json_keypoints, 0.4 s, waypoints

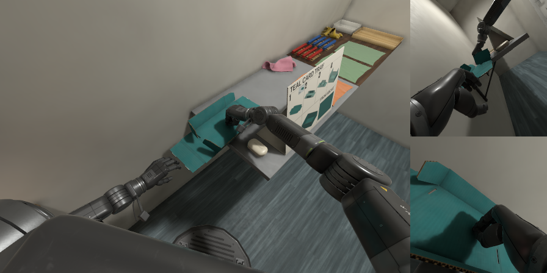R 610 40 816, 15 20 -97, 58 78 25, 0, tips 13 44 120, 22 50 126, 3 50 124, -13 51 122, -27 53 110. L 326 218 770, 54 -33 -77, -66 40 -63, 46, tips 15 -16 125, 21 -77 126, 4 -77 126, -12 -78 122, -28 -80 109. Base. Head 14 52. Camera 71 20 1412, 58 15 -80, 24 -97 0
{"right": {"points": [591.4, 16.2, 931.8, 604.0, 31.9, 813.0, 615.6, 47.4, 818.0], "thumb": [13.1, 43.7, 120.5], "index": [22.2, 50.4, 125.7], "middle": [3.2, 49.6, 124.0], "ring": [-12.8, 50.9, 121.6], "little": [-27.4, 53.3, 109.6]}, "left": {"points": [261.0, 257.8, 863.3, 303.8, 231.6, 749.4, 347.7, 204.8, 791.3], "thumb": [14.6, -16.0, 124.5], "index": [21.3, -77.2, 125.8], "middle": [3.9, -77.5, 125.6], "ring": [-12.3, -77.9, 121.6], "little": [-28.0, -79.6, 109.5]}, "base": [0.0, 0.0, 0.000], "head": [0.245, 0.909]}

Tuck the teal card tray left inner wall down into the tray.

{"right": {"points": [591.0, 16.1, 927.6, 602.8, 31.5, 808.8, 614.4, 47.0, 813.6], "thumb": [18.1, 78.6, 101.3], "index": [19.3, 29.8, 114.5], "middle": [4.1, 40.6, 120.0], "little": [-27.4, 54.0, 109.6]}, "left": {"points": [281.3, 245.9, 862.8, 325.9, 218.1, 750.0, 369.2, 191.9, 793.2], "thumb": [14.7, -15.3, 124.5], "index": [21.2, -76.6, 125.8], "middle": [3.9, -77.1, 125.6], "little": [-27.9, -79.0, 109.4]}, "base": [0.1, -0.1, -0.001]}
